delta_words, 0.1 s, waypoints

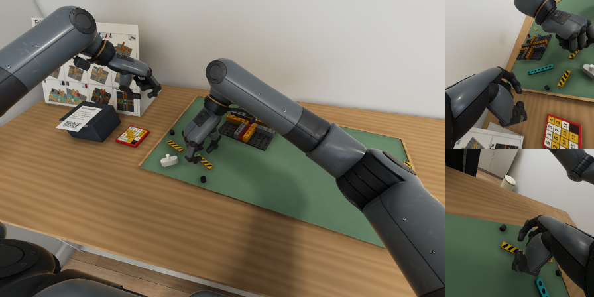R -56 420 363, 0 100 0, -81 0 -59, 11, tips 17 27 108, 26 66 109, 6 44 75, -13 40 67. L -239 333 523, 0 100 1, -91 0 -41, 7, tips 17 -30 107, 25 -63 109, 6 -44 75, -13 -40 67. Base. Camera 457, 0 73 68, 100 0 0

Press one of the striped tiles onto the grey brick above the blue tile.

R down 1 tipaway 0 open 1t500500500i499499500m500500500r500500500 L right 0 tipaway 0 open 1t500500500i500501500m500500499r500500500 B500500499
